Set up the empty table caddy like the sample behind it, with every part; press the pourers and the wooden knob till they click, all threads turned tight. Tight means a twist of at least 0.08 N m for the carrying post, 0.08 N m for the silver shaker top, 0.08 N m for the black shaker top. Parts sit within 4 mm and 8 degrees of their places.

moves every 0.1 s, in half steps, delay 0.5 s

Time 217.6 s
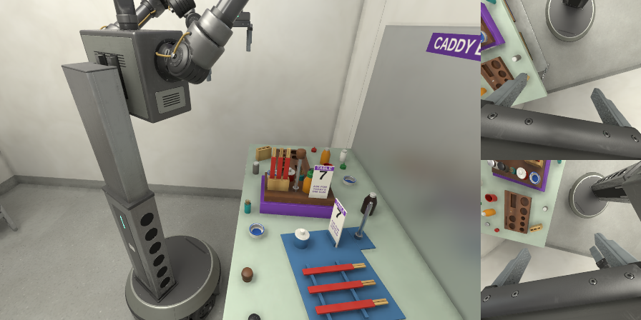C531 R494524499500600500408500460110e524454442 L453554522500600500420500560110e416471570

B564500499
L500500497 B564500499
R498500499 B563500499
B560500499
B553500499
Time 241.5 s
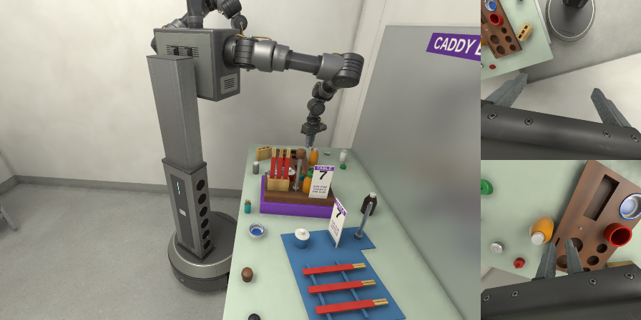C531 R596642529500600500416499445016e599538481 L497555583500600500418500558110e457470629

R569562552500494497500
R560554546500494497500
R547546537501494498500
R532534523
R521520512500498497500
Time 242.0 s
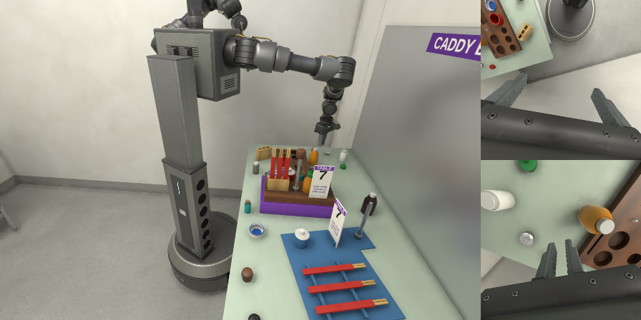C531 R618652545499600500420499440016e600546502 L497555583500600500418500558110e457470629

R508510503
hold
R500500500
hold
hold
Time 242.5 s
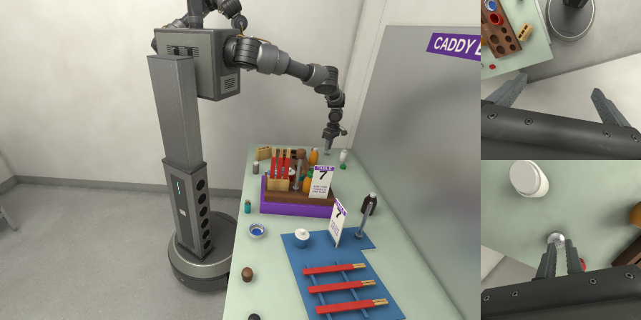C531 R631664556499600500423499436016e594557522 L497555583500600500418500558110e457470629

hold
hold
R498500499
hold
R498502499
hold
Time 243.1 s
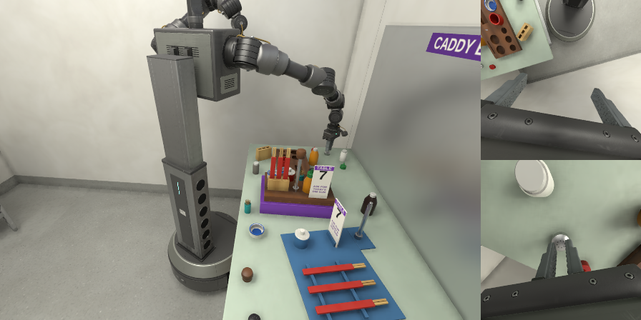C531 R631664556500600500423500436016e594557523 L497555583500600500418500558110e457471629

hold
R500498500500500500536
hold
hold
hold
hold
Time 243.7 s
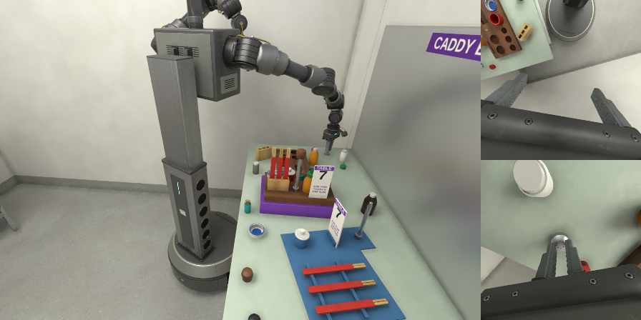C531 R631665556500600500423500436016e594558523 L497555583500600500418500558110e457471629

hold
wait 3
R499510502
R499524504
R499530504
R499524502
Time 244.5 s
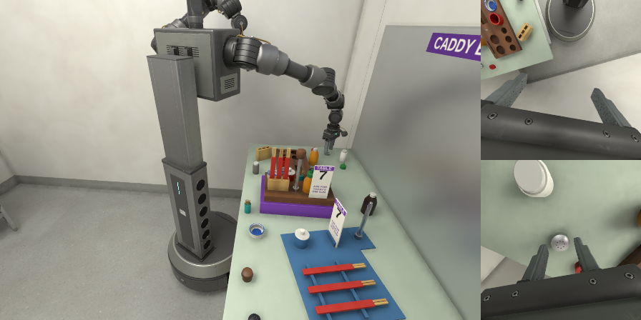C531 R631665556500600500423500436052e594558522 L497555583500600500418500558110e457470629

R500514500
hold
hold
hold
R499500502500500500475
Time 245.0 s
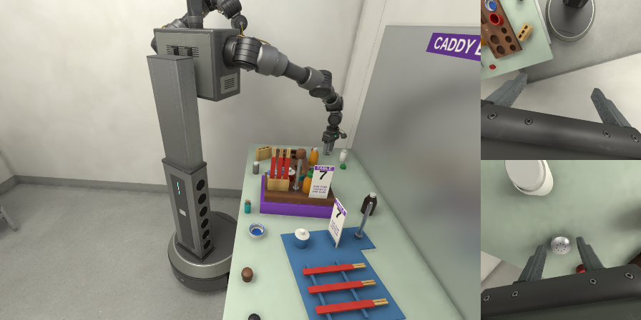C531 R631669556500600500423500436052e591562527 L497555583500600500418500558110e457470629

hold
hold
hold
hold
hold
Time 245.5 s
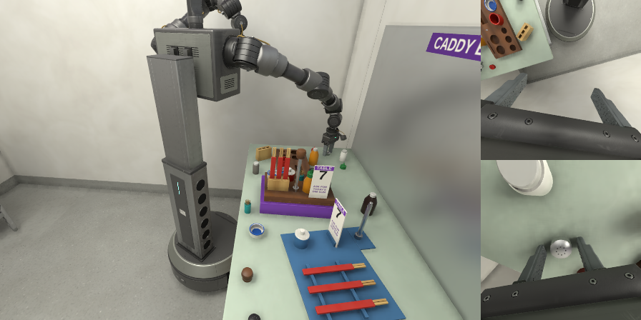C531 R631671556500600500423500436052e590563527 L497555583500600500418500558110e457470629

R500498500500500500494
R500482500
R500462500
R506446492
R513436482e530444462
R528428468e527440460
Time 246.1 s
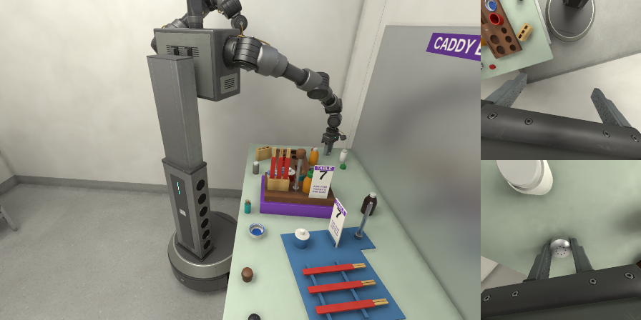C531 R631671556500600500423500436033e590563527 L497555583500600500418500558110e457471629

R540426455
R545434451
R544446453
R540480458
R537516460
